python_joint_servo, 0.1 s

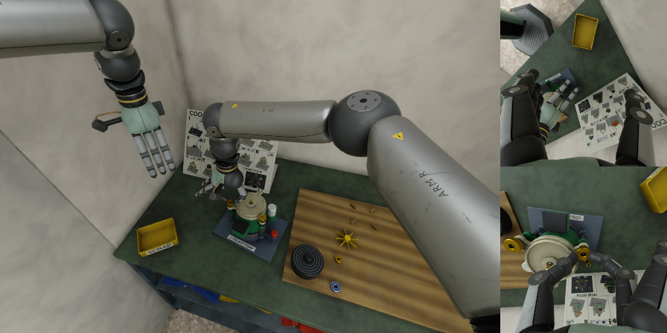R joints 95 -4 -111 66 -72 13 89, 567 57 1035, -1 1 -100, 30 95 1, 15, tips 0 -17 145, 23 103 129, 0 15 146, -23 102 129. L joints 126 31 -125 88 -76 31 -9, 587 247 1225, -1 0 -100, 87 49 -1, 126, tips 0 76 145, 23 -74 147, 0 -74 147, -23 -74 147. Torso joints 888. Base. Head -1 45. Camera 138 1 1617, 70 -1 -71, -2 -100 0
right.servo_j([1.658, -0.077, -1.937, 1.150, -1.251, 0.235, 1.558])
right.gripper.move(0.015)
right.move_thumb(0.000, -0.017, 0.145)
right.move_index(0.023, 0.103, 0.129)
right.move_middle(0.000, 0.015, 0.146)
right.move_ring(-0.023, 0.102, 0.129)
left.servo_j([2.193, 0.540, -2.189, 1.535, -1.332, 0.533, -0.165])
left.gripper.move(0.126)
left.move_thumb(0.000, 0.076, 0.145)
left.move_index(0.023, -0.074, 0.147)
left.move_middle(0.000, -0.074, 0.147)
left.move_ring(-0.023, -0.074, 0.147)
torso.move(0.888)
base.move(0.000, 0.000, 0.000)
head.move(-0.019, 0.786)

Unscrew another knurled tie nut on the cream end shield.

right.servo_j([1.664, -0.074, -1.935, 1.156, -1.253, 0.239, 2.043])
left.servo_j([2.198, 0.539, -2.189, 1.532, -1.336, 0.538, -0.168])
torso.move(0.886)
